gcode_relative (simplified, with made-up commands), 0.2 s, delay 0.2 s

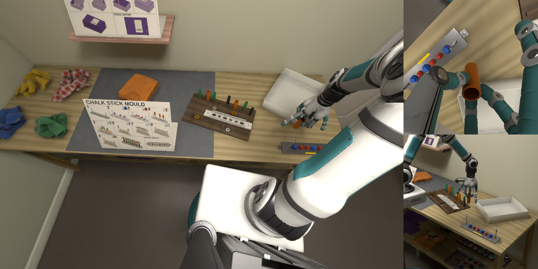R 483 -180 234, 0 1 -100, 100 9 0, 18, tips 0 -16 146, 89 -28 145, 10 15 146, -9 14 146, -89 -29 145. Base. Head 12 64. Camera 2 199 895, 43 9 -90, 21 -98 0

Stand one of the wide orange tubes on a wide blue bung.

G91 G1 X-10.8 Y-22.6 Z-37.3 A0.0 B0.0 C0.0 S2.8
